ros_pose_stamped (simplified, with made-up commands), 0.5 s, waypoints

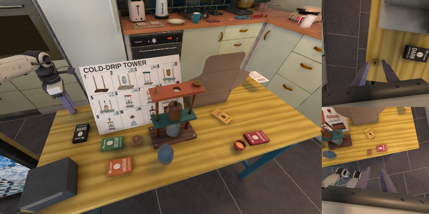R 343 -339 293, 21 2 -98, 7 -100 0, 39. L 546 532 38, 0 0 -100, -78 -63 0, 50. Base. Head 8 46. Camera 150 11 523, 69 10 -72, 14 -99 0
right_pose: {position: {x: 0.3433, y: -0.3393, z: 0.2935}, orientation: {x: -0.994, y: -0.036, z: -0.104, w: 0.005}}
right_gripper: {position: 0.0386}
left_pose: {position: {x: 0.5461, y: 0.5319, z: 0.0377}, orientation: {x: -0.903, y: 0.429, z: 0.002, w: 0.002}}
left_gripper: {position: 0.0498}
base: {forward: 0.0000, left: 0.0000, turn_left: 0.000}
head: {pan: 0.139, tilt: 0.803}

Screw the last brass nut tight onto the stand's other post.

right_pose: {position: {x: 0.3433, y: -0.3392, z: 0.2935}, orientation: {x: -0.994, y: -0.036, z: -0.104, w: 0.005}}
left_pose: {position: {x: 0.5461, y: 0.5322, z: 0.0149}, orientation: {x: -0.903, y: 0.429, z: 0.001, w: 0.003}}
head: {pan: 0.137, tilt: 0.803}
